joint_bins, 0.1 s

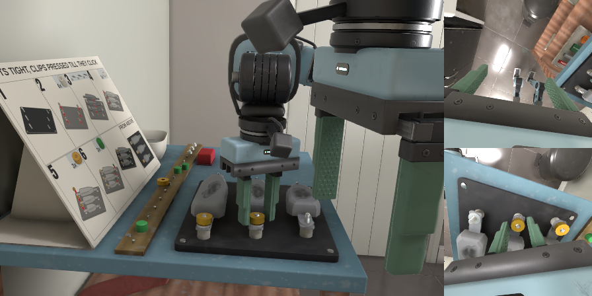R joints 138 27 -98 104 101 -86 150, 491 -87 49, 0 -1 -100, 96 28 0, 34. L joints 146 43 -86 103 109 -104 63, 492 207 182, 0 0 -100, 0 -100 0, 110. Torso joints 276. Base. Camera 640 464 303, -16 -95 -25, -99 15 3

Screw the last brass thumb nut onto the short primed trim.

130 130 130 127 131 125 122 78 128 128 128 128 128 128 128 255 128 128 128 128
